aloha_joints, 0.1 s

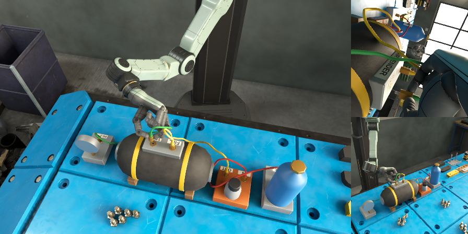R joints 45 43 81 70 -92 -129, 722 -327 1040, 92 -7 -40, 9 100 4, 3, tips 21 39 129, 24 68 131, 8 54 75, -14 52 67. Torso joints 545. Base. Camera 1201 -238 1790, -60 -1 -80, 2 100 -3
[0.792, 0.750, 1.405, 1.230, -1.597, -2.253, 0.02, 0.021, 0.039, 0.129, 0.024, 0.068, 0.131, 0.008, 0.054, 0.075, -0.014, 0.052, 0.067, 0.545, 0.000, 0.000, 0.000]

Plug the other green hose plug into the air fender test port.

[0.791, 0.742, 1.381, 1.256, -1.580, -2.231, 0.00, 0.025, 0.057, 0.120, 0.028, 0.052, 0.122, 0.008, 0.054, 0.075, -0.014, 0.052, 0.067, 0.545, 0.000, 0.000, 0.000]
